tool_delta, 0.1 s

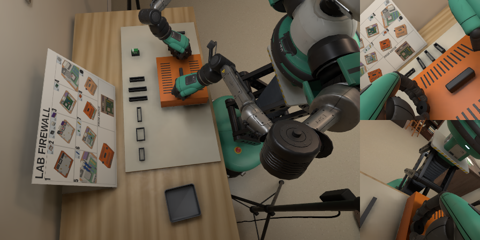R 22 757 608, -1 100 -1, 100 1 -8, 17, tips 16 30 124, 24 61 126, 6 63 125, -10 42 56, -22 42 51. L 45 755 425, 1 100 2, 100 -1 5, 17, tips 15 -30 124, 24 -61 126, 6 -63 125, -10 -43 56, -22 -42 51. Base. Camera 850, 3 92 38, 100 -4 0

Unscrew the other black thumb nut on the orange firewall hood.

R498501500500501443485t500516495i498491497m500493497r500501500l500500500 L498500499501498443485t500486495i498510497m500508497r500501500l501500501 B500500500
